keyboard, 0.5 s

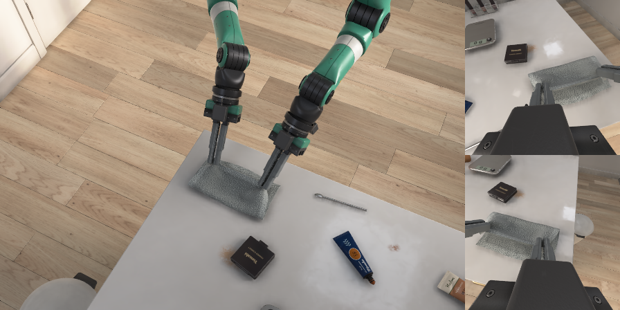R -72 1056 681, -21 70 -68, -96 0 29, 4. L 48 1056 614, -46 70 -54, -76 1 65, 4. Base. Camera 1872, -2 84 55, 100 3 0

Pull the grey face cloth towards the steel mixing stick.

R> d11 f23 w21 i1 z24 L> d12 f23 w22 i1 l1 z24
